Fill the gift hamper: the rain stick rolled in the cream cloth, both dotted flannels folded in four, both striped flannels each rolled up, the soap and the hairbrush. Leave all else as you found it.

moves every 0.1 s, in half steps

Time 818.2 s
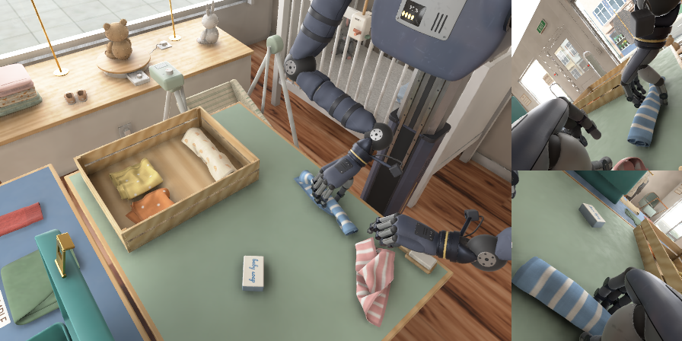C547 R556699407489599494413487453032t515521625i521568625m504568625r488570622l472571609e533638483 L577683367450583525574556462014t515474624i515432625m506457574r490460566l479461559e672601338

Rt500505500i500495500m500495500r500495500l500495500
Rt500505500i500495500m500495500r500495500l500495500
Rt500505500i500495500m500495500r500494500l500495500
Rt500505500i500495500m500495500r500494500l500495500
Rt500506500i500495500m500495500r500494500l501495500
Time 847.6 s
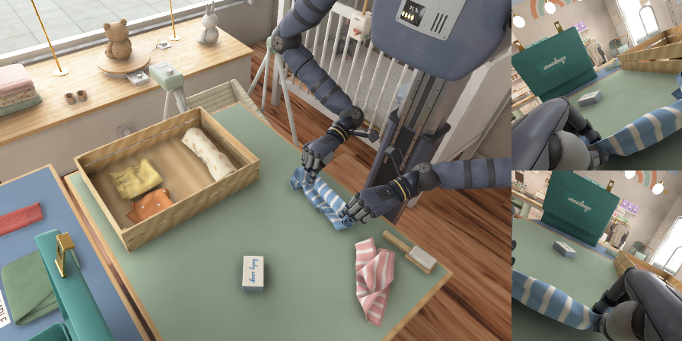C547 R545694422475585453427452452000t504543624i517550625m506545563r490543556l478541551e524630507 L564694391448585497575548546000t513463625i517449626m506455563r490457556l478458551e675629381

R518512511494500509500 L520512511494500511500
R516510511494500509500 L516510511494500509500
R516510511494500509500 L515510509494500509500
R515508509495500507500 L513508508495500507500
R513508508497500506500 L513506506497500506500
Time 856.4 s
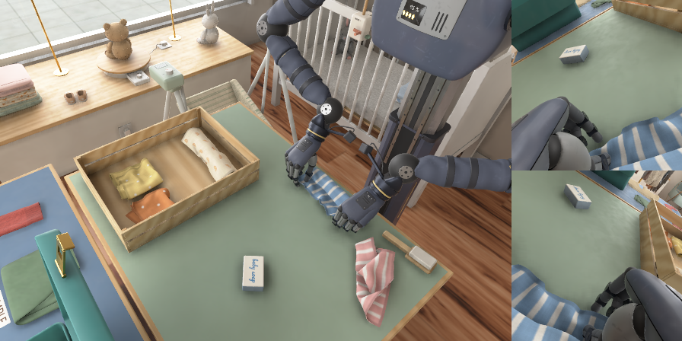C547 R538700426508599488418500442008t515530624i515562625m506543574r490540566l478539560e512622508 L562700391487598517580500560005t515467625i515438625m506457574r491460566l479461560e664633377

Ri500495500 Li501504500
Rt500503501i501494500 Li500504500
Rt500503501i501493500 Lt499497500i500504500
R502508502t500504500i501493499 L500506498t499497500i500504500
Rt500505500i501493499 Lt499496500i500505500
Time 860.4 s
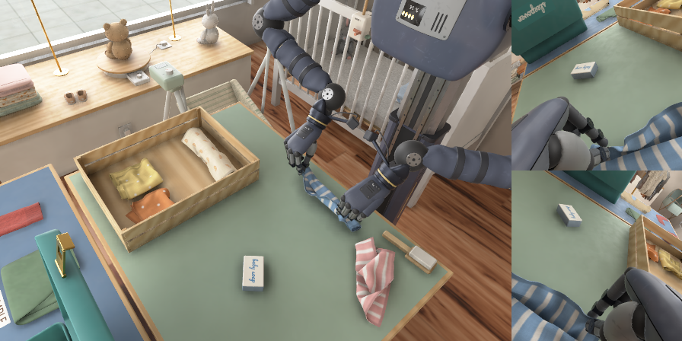C547 R535686424503599487419495442000t514538625i517550625m506545563r490543556l478541551e509619510 L560686388484598514580505559000t516461625i521447626m506455563r490457556l478458551e665632374

R480454487496500512500e487492496 L483452483494504509500
R478452484496500510500 L479452480494504509500
R477452482496498510500 L479454478495502507500
R475452482497498508500 L477454478495502505500e486496475
R475454480 L475454480497502504500e478496472
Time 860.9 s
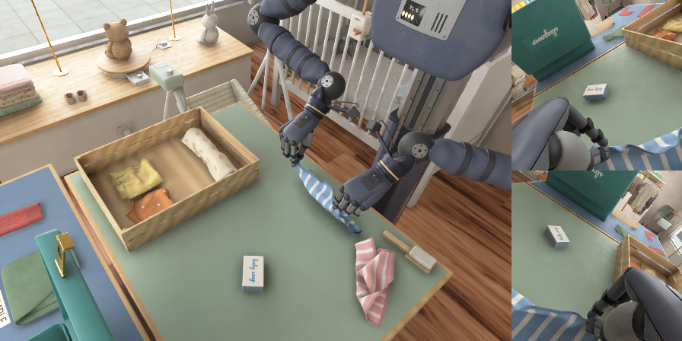C547 R529673420496599483420487441000t514538625i517550625m506545563r490543556l478541551e506616509 L554673382478597509581513557000t516461625i521447626m506455563r490457556l478458551e663631369

R473456479500500502500 L475454480
R471456479 L474454475
R467454476 L470454475
R464454474 L466454472
R462454473e473478481 L464454470
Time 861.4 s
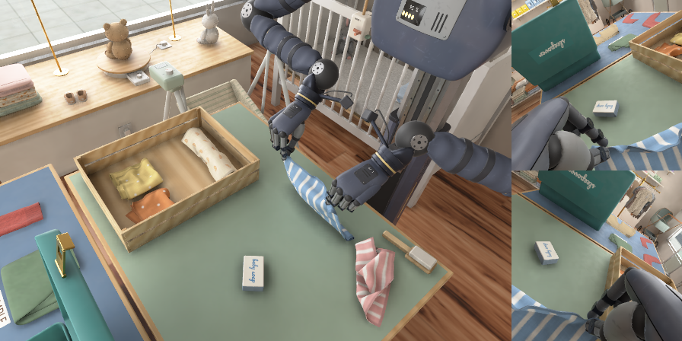C547 R520661413495598483420486441000t514538625i517550625m506545563r490543556l478541551e501612506 L546661376478597510581513557000t516461625i521447626m506455563r490457556l478458551e655631363

R460454471e471476479 L462454469
R460454469 L460454469
R460454469 L460456469
R460456471 L462456469
R462458473 L464458470
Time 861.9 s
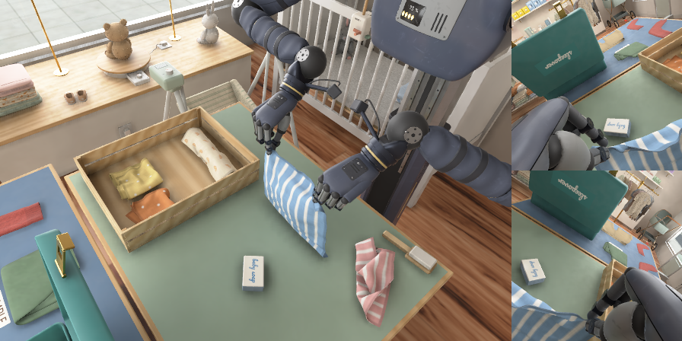C547 R509649405495599484420486441000t514538625i517550625m506545563r490543556l478541551e494607501 L536649367478597510581513557000t516461625i521447626m506455563r490457556l478458551e643631356

R464460474 L466460472
R466462474 L466462472
R468464474e483478481 L468462472e459486477
R469468477 L471468477e465486480
R473470477 L473472479
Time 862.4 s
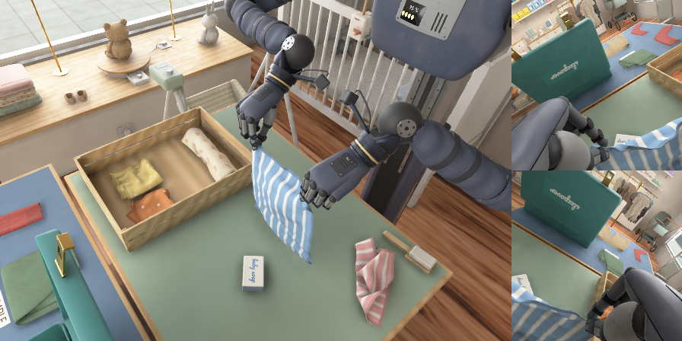C547 R501640399495599484420486441000t514538625i517550625m506545563r490543556l478541551e490601496 L528640360478597510581513557000t516461625i521447626m506455563r490457556l478458551e632628351

R481478483 L478478484
R486484490 L486484488
R493492495 L493492495
hold
hold
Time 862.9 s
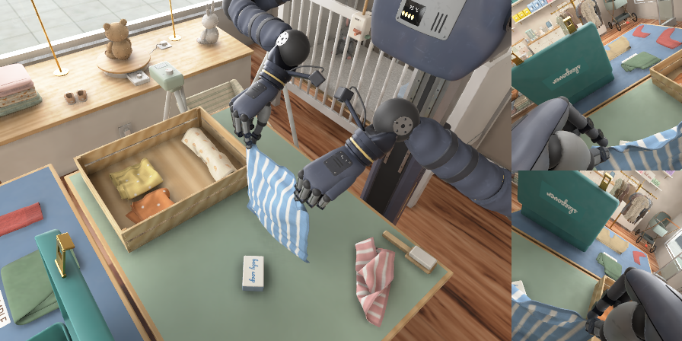C547 R498637396495599483420486441000t514538625i517550625m506545563r490543556l478541551e489600494 L525637358478597510581513557000t516461625i521447626m506455563r490457556l478458551e628626350

L502500500
hold
hold
hold
hold
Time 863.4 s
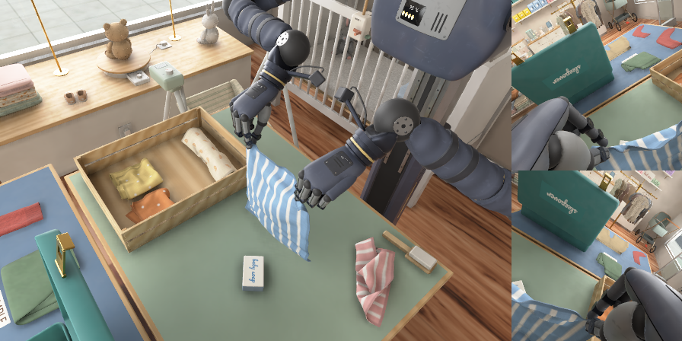C547 R498637396495598483420486441000t514538625i517550625m506545563r490543556l478541551e489600494 L525637358478597510581513557000t516461625i521447626m506455563r490457556l478458551e628626350

hold
hold
hold
hold
hold
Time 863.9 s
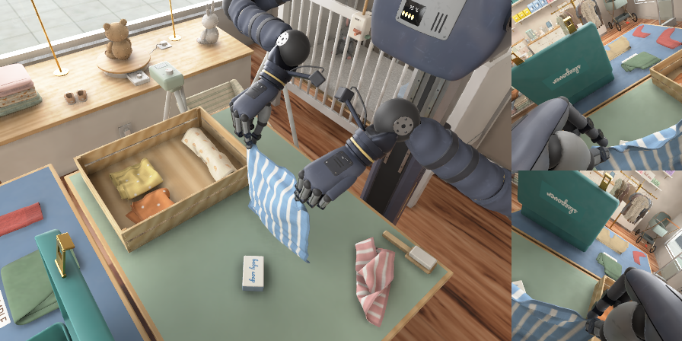C547 R498637396495598483420486441000t514538625i517550625m506545563r490543556l478541551e489600494 L525637358478597510581513557000t516461625i521447626m506455563r490457556l478458551e628626350

hold
hold
hold
hold
hold
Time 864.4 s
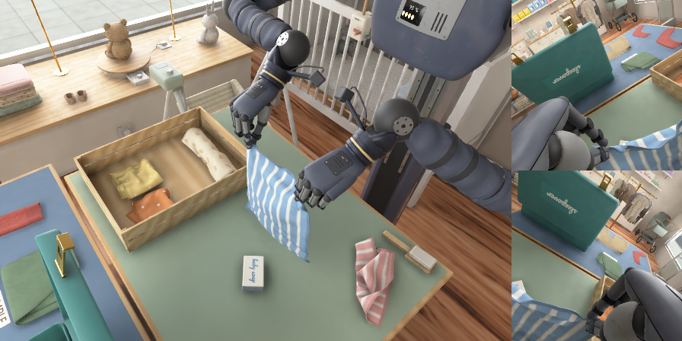C547 R498637396495598483420486441000t514538625i517550625m506545563r490543556l478541551e489600494 L525637358478597510581513557000t516461625i521447626m506455563r490457556l478458551e628626350

hold
hold
hold
hold
hold
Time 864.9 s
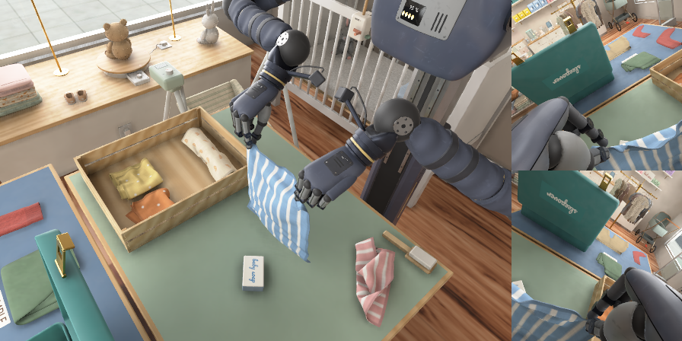C547 R498637396495598483420486441000t514538625i517550625m506545563r490543556l478541551e489600494 L525637358478597510581513557000t516461625i521447626m506455563r490457556l478458551e628626350

hold
hold
R508500503 L506500503
R513500508 L513502508
R520500511 L520504511
R524502514 L526506514500500502500
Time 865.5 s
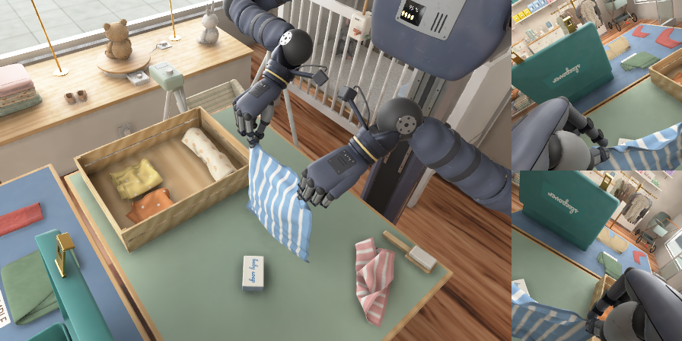C547 R501637398495598483420486441000t514538625i517550625m506545563r490543556l478541551e489601494 L527637360478597510581513557000t516461625i521447626m506455563r490457556l478458551e630627350

R526504514 L528508517
R526506516 L526510516
R522508514 L522510514
R518510511 L518514511
R514514510 L515516509
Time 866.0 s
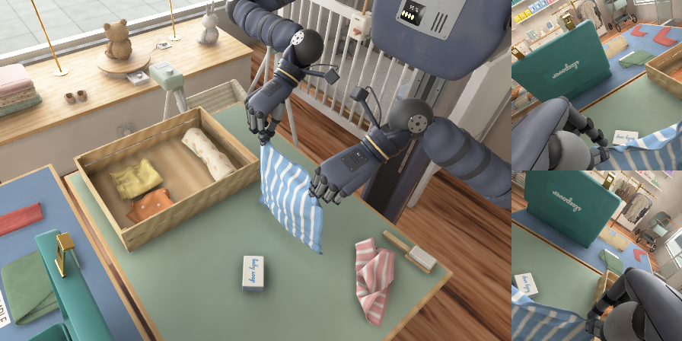C547 R506639401495598483420486441000t514538625i517550625m506545563r490543556l478541551e491603496 L533640363477597509581514557000t516461625i521447626m506455563r490457556l478458551e637628352

R513518508 L513520508
R507520505 L507520505
R502520500e500500502 L500520500
R494520497 L493520495
R487520492 L489520492
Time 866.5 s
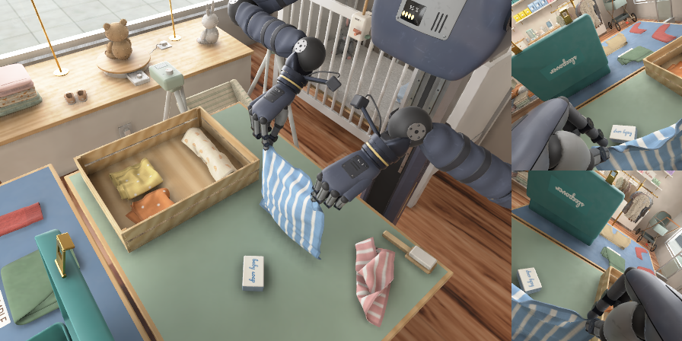C547 R508644402495598483420486441000t514538625i517550625m506545563r490543556l478541551e492604497 L535645364477597509581514557000t516461625i521447626m506455563r490457556l478458551e640629354

R485520491 L487518492
R487518490 L487518492
R489516492 L487516492
R489516492 L487516492
R489516492 L487516492
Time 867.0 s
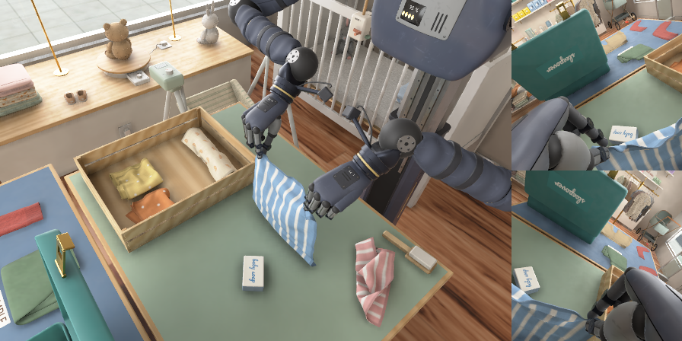C547 R504649400495599484420486441000t514538625i517550625m506545563r490543556l478541551e492605497 L531650362477597510581514557000t516461625i521447626m506455563r490457556l478458551e639630354

R489516492 L489516492
R489514492 L491514492
R491512494 L491510492
R493508495 L493508495e497496493
R494506497 L494506497
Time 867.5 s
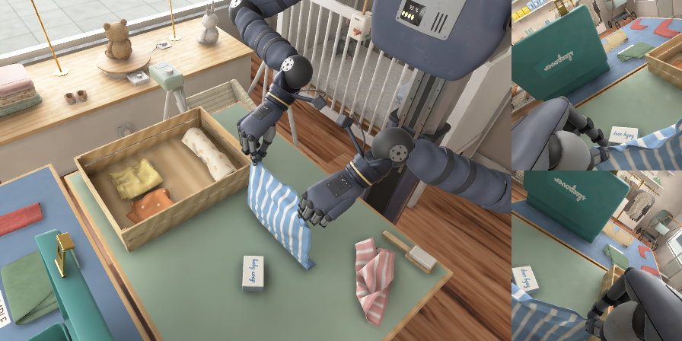C547 R502652398495599483420486441000t514538625i517550625m506545563r490543556l478541551e493606496 L529653360477597510581514557000t516461625i521447626m506455563r490457556l478458551e637629354

L498504498
hold
R500500500
hold
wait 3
R502500500 L502502500
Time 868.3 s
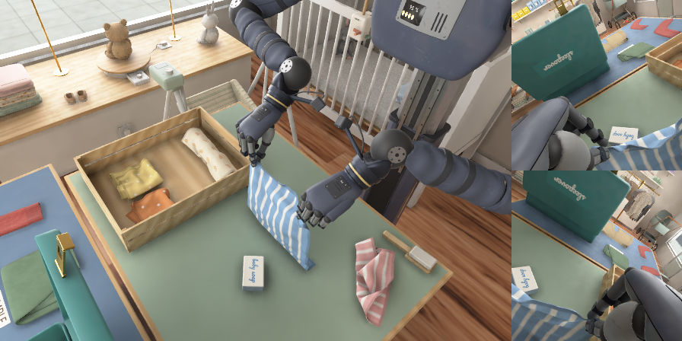C547 R501653398495598483420486441000t514538625i517550625m506545563r490543556l478541551e493606496 L528654360477597509581514557000t516461625i521447626m506455563r490457556l478458551e637629354

R506502503 L504502503
R507506505500500498500 L507504505500500498500
R509510508 L511508508
R513512510502500498500 L514512510503500496500
R516514511503500496500 L516512511
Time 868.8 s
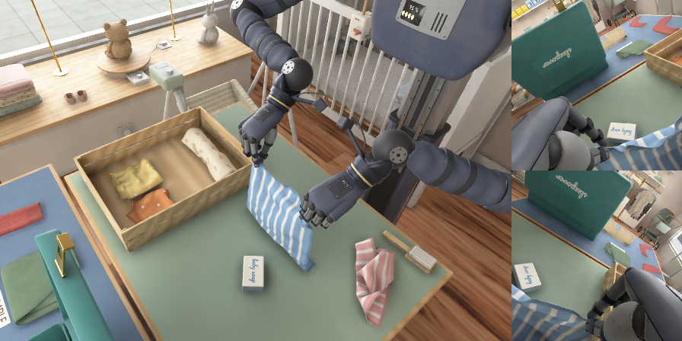C547 R504655399496599484420487441000t514538625i517550625m506545563r490543556l478541551e494607497 L531656361479597510581512557000t516461625i521447626m506455563r490457556l478458551e639630355

R518516511503500496500 L516512511503500496500
R518516513503500496500 L518514513503500496500
R520518513503500496500 L520518515503500496500
R522520516503500494500 L522520516503500494500
R524520516503500494500e503502505 L524522516503500494500
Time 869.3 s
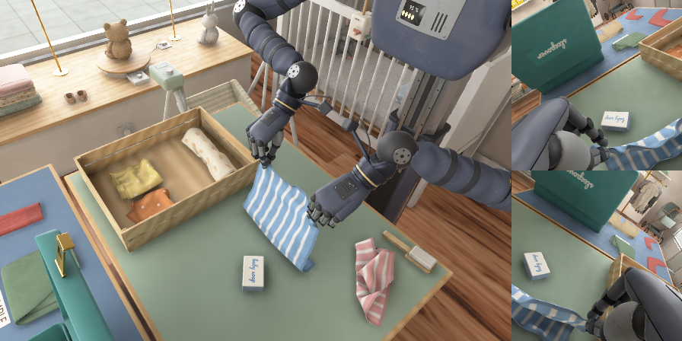C547 R509660403500599487420492441000t514538625i517550625m506545563r490543556l478541551e496609499 L536660365482598513582508557000t516461625i521447626m506455563r490457556l478458551e643630356

R525522518505500495500 L525522518503500494500
R525524518505500495500 L525524518505500495500
R527526519503500494500 L526526516505500495500
R527526519503500494500 L526526516503500496500
R527528519503500494500 L527528519503500496500
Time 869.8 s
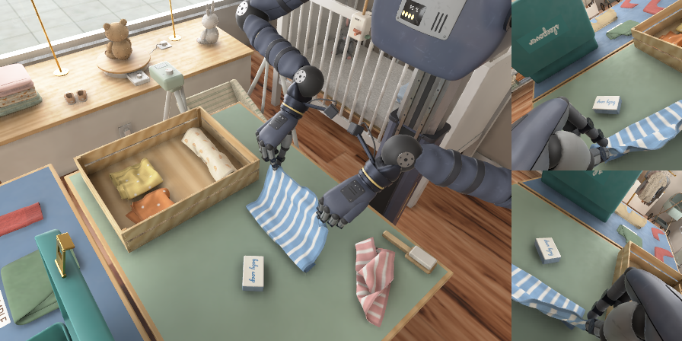C547 R516666408505599490419498441000t514538625i517550625m506545563r490543556l478541551e498611501 L543667369486598516582502558000t516461625i521447626m506455563r490457556l478458551e648631359

R527530519503500496500 L527530521503500494500
R527532519503500496500 L527532519503502494500
R527532519503500496500 L527532519503502496500
R527532519505500495500 L527532519503500496500
R527532519505500495500 L527532519503500494500
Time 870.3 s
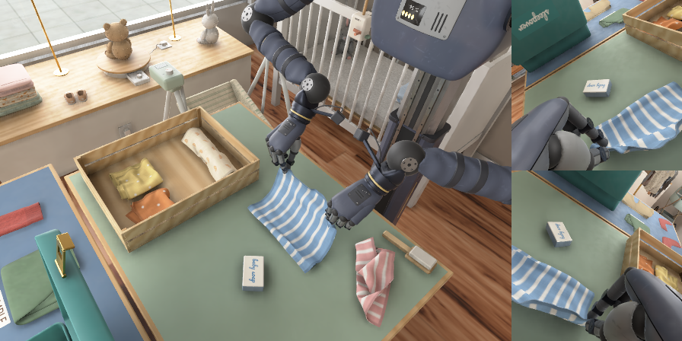C547 R523674413508599492419502441000t514538625i517550625m506545563r490543556l478541551e502614503 L549674374490598518582498557000t516461625i521447626m506455563r490457556l478458551e654631362

R527532519503500494500e508508503 L527532519503500494500
R527532519503500496500 L529532519505500495500e519498505
R527530519503500496500 L529532519e519496505
R529530519503500494500 L527532519503500496500
R527530519503500494500 L527530519503500494500
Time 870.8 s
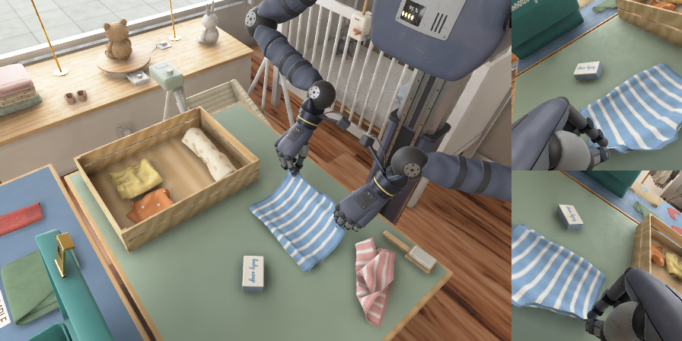C547 R531683418513599496420508441000t514538625i517550625m506545563r490543556l478541551e505617504 L557684380494598521582492557000t516461625i521447626m506455563r490457556l478458551e659631365

R523528518503500496500 L525528518
R522526516503500496500 L522526516503500496500
R522526516 L522526514
R522526514502500498500 L520524513503500496500
R520522513502500498500 L520522513
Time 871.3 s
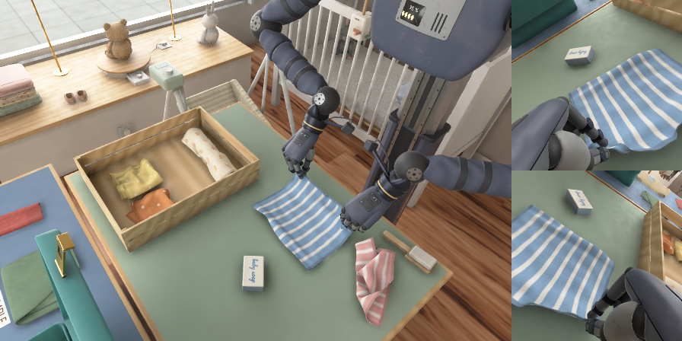C547 R537690423516599498420512441000t514538625i517550625m506545563r490543556l478541551e508620506 L564691384498597524582488557000t516461625i521447626m506455563r490457556l478458551e663630367

R518520513503500496500 L518522513
R516520511 L516520511500500498500
R514518510 L514516510
R511512508 L511512508
R506506503 L507508505
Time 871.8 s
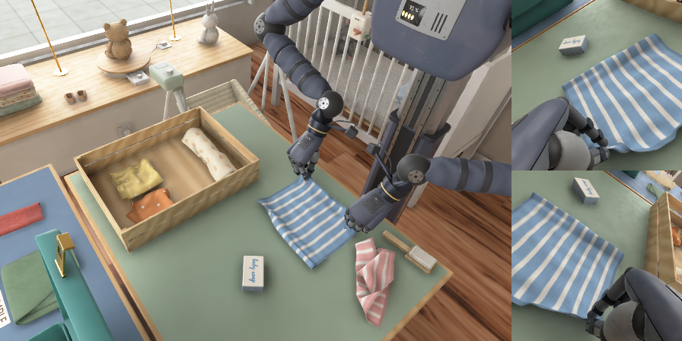C547 R541695426517598499420513442000t514538625i517550625m506545563r490543556l478541551e511621507 L568696387499597524581487557000t516461625i521447626m506455563r490457556l478458551e666630370

R504504501
hold
hold
hold
R504502503 L504502503
R507504505 L507506505
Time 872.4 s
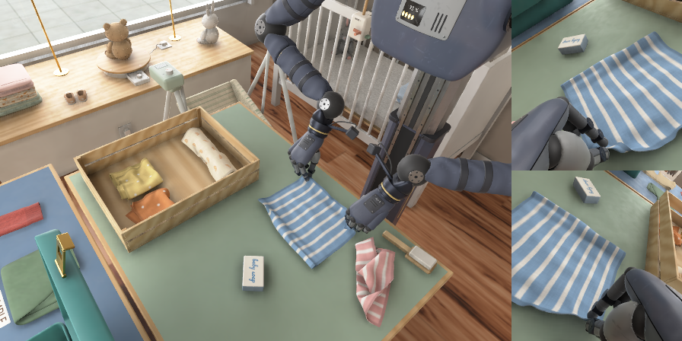C547 R541695426517598499420513442000t514538625i517550625m506545563r490543556l478541551e511622507 L568696388499597524581487557000t516461625i521447626m506455563r490457556l478458551e666630370

R509506508 L511508508
R509508508e498500498 L511506508
R509508508e498500498 L509506506
R507506505e502502500 L507506505
R506504503e504502503 L506504503
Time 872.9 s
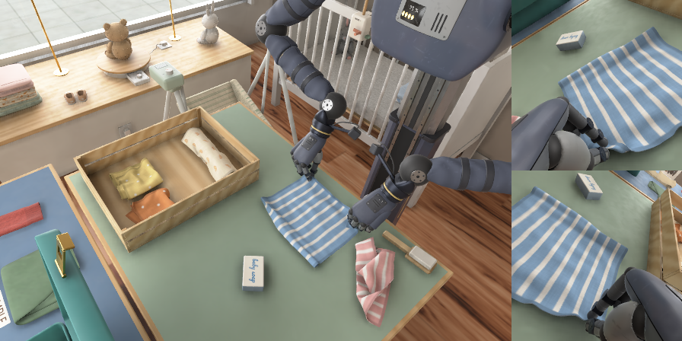C547 R544697428517598499420513442000t514538625i517550625m506545563r490543556l478541551e512622507 L571698389499597524581487557000t516461625i521447626m506455563r490457556l478458551e668630372

hold
hold
hold
R502500502t503516494i503485494m500500501l500500501 L502500502t501484494i499516493m500500501
R506498503t502506497i500497498m500499505r500498503l500500503 L504498503t500495497i498506497m500501505r500500503l500501501
R507498505t502494499i499510500m500501507r500499505l501498507 L505498505t499507499i495493499m500500506r500502505l501501504
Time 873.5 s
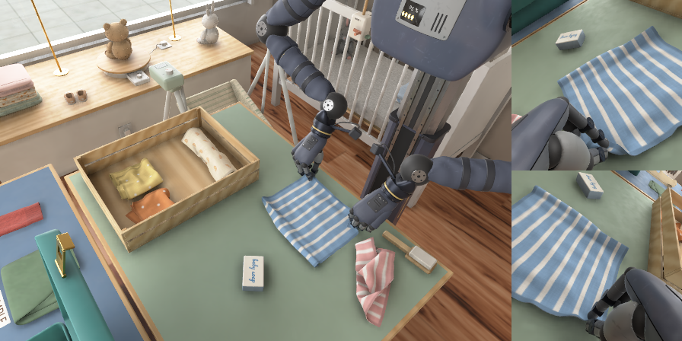C547 R545697428517598499420513442000t513538625i517550625m506545564r490542557l478541552e512622508 L571698390499597524581487557000t514458624i521452625m506455564r490457557l478458551e669630372

R506498503t502491499i498515500m500499509r500498506l500499505 L506498503t501514501i495483501m500502508r500503508l501502505
R504498503t502490500i498516500m500499507 L506498503t502512501m500501507
R504498503i499509500r500500502l500500502 L504498503i498492500m500500502r500501505
Rt500498500i500502500r500500502 Lm500500502r500500502l500500502
R502500502r500500502 Li499499500
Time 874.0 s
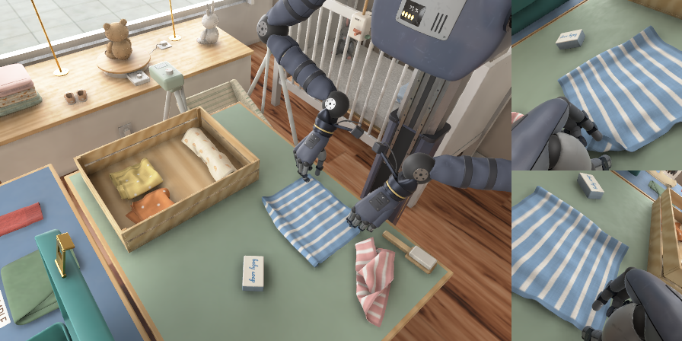C547 R546697429517598499420513441012t515528624i515566625m506544574r490541563l478540558e513622508 L572698391499597524581487557011t515471624i516435625m506456572r490460565l478460557e670629372

Rr500500502 Lm500500502r500500501l500500502
Rr500500502l501499501
Rt500495500i500506500 L502500500t500504500i500496500l500500501
R504498503t500493500i500507500 L506498503t500507500i500493500
R507496505 L509494506l501500501
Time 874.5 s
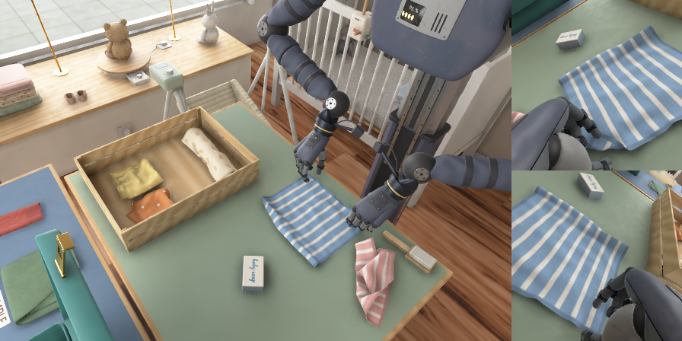C547 R546697429517598499420513441019t515523624i515571625m506544574r490540566l479539559e513623508 L573697391499597524581487557018t515476624i516430625m506456574r490460566l478460559e670629372

R511494508 L511490508
R511490506 L511488508l501501501
R510486504 L509484506
R504482501 L504480503
R495476495497502504500 L497474495497500504500e501496492
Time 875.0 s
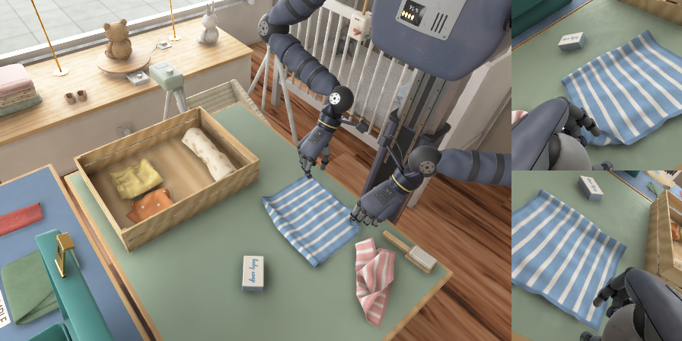C547 R548693431517599499420513442022t515521624i515572625m506544574r490540566l479539559e514622509 L575693392499597524581487557021t515478624i516428625m506456574r490460567l479461560e672628373

R487468490494504509500 L487468490493498507500e501496494
R479464482491506515500 L479466482488498510500
R473466477491506515500 L471466479488500510500
R468476474494504511500 L468476474490500509500
R464488472495504507500e486496486 L464488472
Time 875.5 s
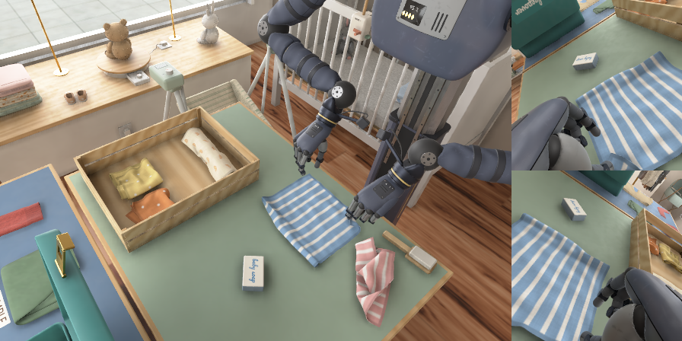C547 R542686426507599492417501445022t515521624i515572625m506544574r490540566l479539559e513622508 L569686388491598516582498558022t515479624i516428625m506456574r490460567l479461560e671628372

R462496471e483494483 L463496468498500502500
R460500469500500500500e483494483 L461500465
R459502467e483494481 L459502465
R455502464e481492479 L455502464
R451504464 L452504460
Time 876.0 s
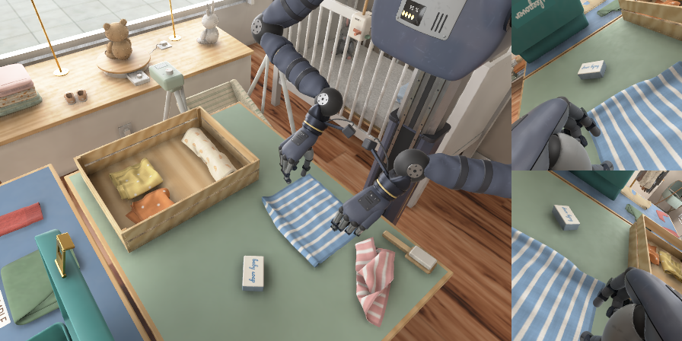C547 R530686416506599491416500445022t515521624i515572625m506544574r490540566l479539559e509621503 L557686377491598515582499558022t515479624i516428625m506456574r490460567l479461560e662631367

R450504461 L449506455
R452506462 L448508457
R455506464 L454508460
R462506471 L465506468
R473506479e488494484 L473504477
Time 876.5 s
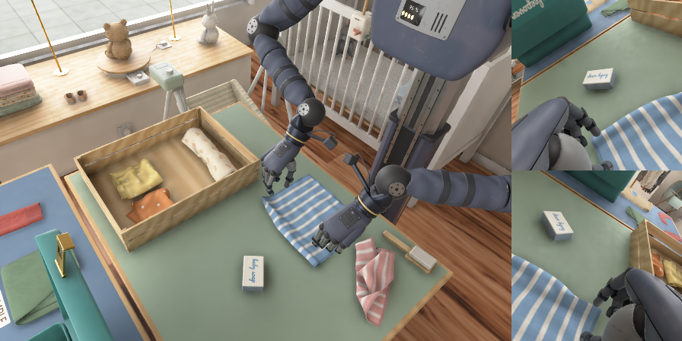C547 R519687408506599491416500445022t515521624i515572625m506544574r490540566l479539559e506620498 L546687368491598515582499558022t515479624i516428625m506456574r490460567l479461560e651632363

R487502490 L486502488
R496500497
hold
hold
hold
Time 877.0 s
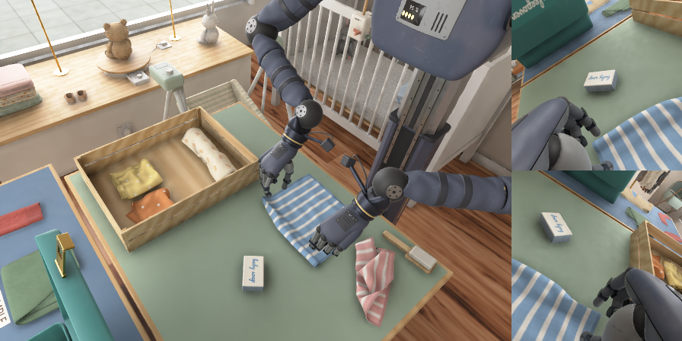C547 R517688406506599491416500445022t515521624i515572625m506544574r490540566l479539559e504619496 L544688366490598515582499558022t515479624i516428625m506456574r490460567l479461560e649632362

R498504498 L498506498
R494510497 L495510495
R491516494 L489516494
R489518492 L487518492
R487520492 L487520490
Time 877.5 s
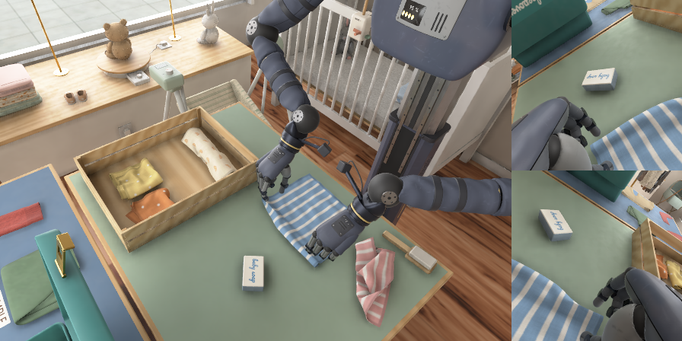C547 R516691405506599491416500445022t515521624i515572625m506544574r490540566l479539559e505620495 L542691365491598515582499558022t515479624i516428625m506456574r490460567l479461560e647633362

R487520494 L487520490
R491516494 L489516492
R495512495 L491512494
R496506497
hold
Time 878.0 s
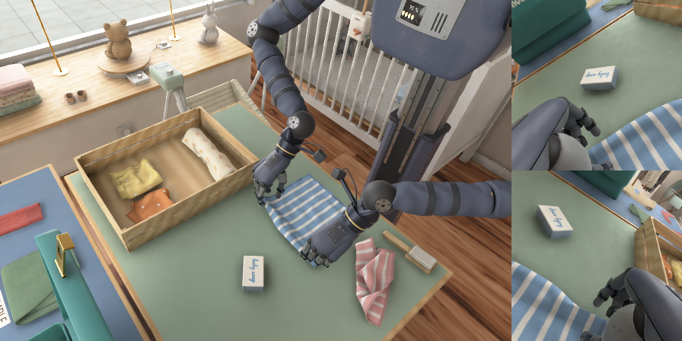C547 R513694403506599491416500445022t515521624i515572625m506544574r490540566l479539559e506620494 L540695363491598515582499558022t515479624i516428625m506456574r490460567l479461560e644633363

hold
R500502500 L500502498e499498494
R500506500 L500506498e499498496
R500512500 L500510500
R500514500 L500514502
R502516500 L502514500498500502500
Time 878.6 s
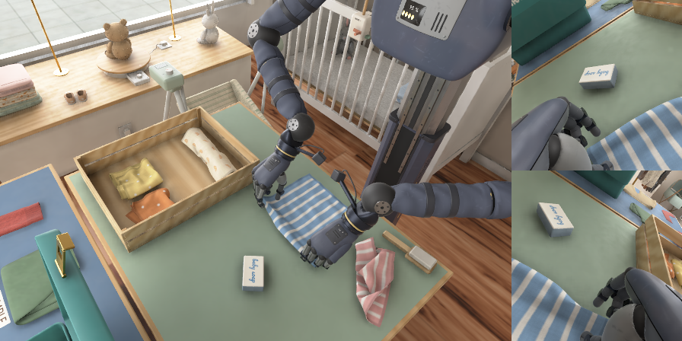C547 R513696403506599491416500445022t515521624i515572625m506544574r490540566l479539559e506621494 L540696363490598515582499558022t515479624i516428625m506456574r490460567l479461560e644633363

R502514502 L502514500
R500512502 L500512500
R500508500 L500508500
R500506498 L500504500
hold
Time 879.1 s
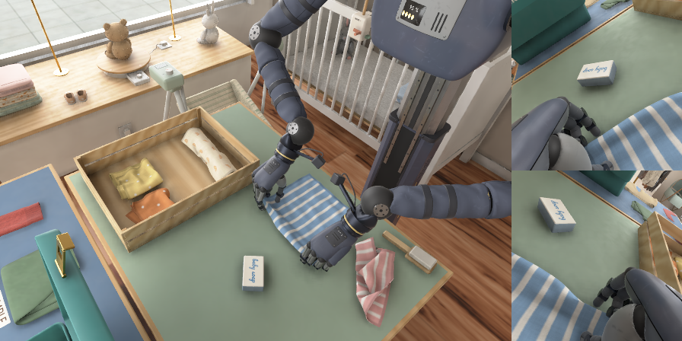C547 R513699403506599491416500445022t515521624i515572625m506544574r490540566l479539559e507622493 L540699363490599514582500558022t515479624i516428625m506456574r490460567l479461560e644634364

hold
hold
L500502500
R500504500 L500504502
R500506500 L498506502
R500506500 L500506502
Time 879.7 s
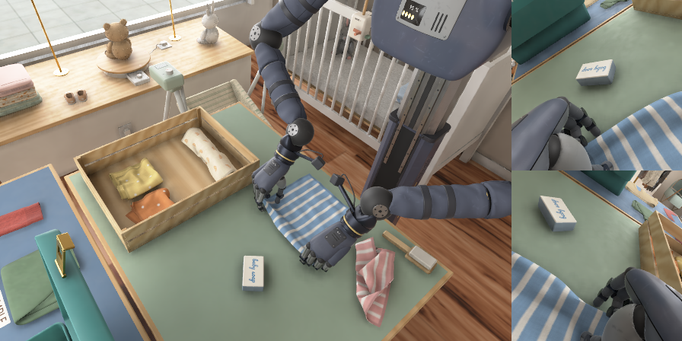C547 R513700403506599491416500445022t515521624i515572625m506544574r490540566l479539559e508622493 L540700363490598514582500558022t515479624i516428625m506456574r490460567l479461560e644634364

R500506500 L500508500
R500508500
Rt500500501 L500510500
R500508500
hold
Rt501499501 L500508500
hold
Lt501500501
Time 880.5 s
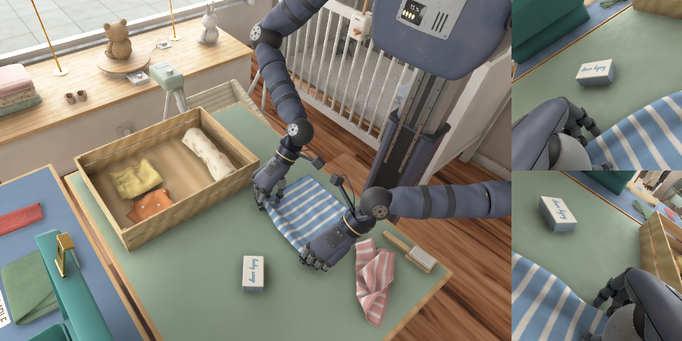C547 R514700403506599491416500445021t514522625i515572625m506544574r490540566l479539559e508622493 L540700363490598514582500558022t514479624i516428625m506456574r490460567l479461560e643634364

Rt502499500
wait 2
Rt501505500i500496500 Lt501494500i500505500
hold
L500508500i500505500
Rt501505500i500496500 Lt500494500i499505500
